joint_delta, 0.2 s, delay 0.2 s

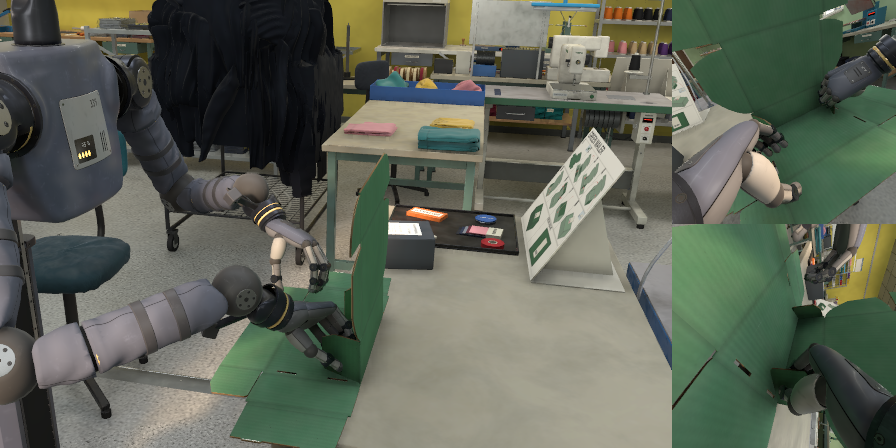R joints 23 31 -39 103 37 -47 -52, 568 -110 21, 63 -11 -77, 19 98 2, 0, tips 11 45 121, 16 57 126, 4 55 125, -12 53 121, -28 52 109. L joints 4 34 -28 124 25 -54 37, 456 96 54, 12 -42 -90, -96 18 -22, 55, tips 15 -12 124, 21 -82 126, 4 -82 125, -12 -82 122, -28 -84 109. Torso joints 700. Base. Camera 712 -1015 591, -15 93 -34, 99 17 2

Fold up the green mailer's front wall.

R500498492476508501492500t508524487i504478491m500492496r501498499l500500500 L468454399555295459448500t500500500i500500500r500500500l500501500 T499 B500500500
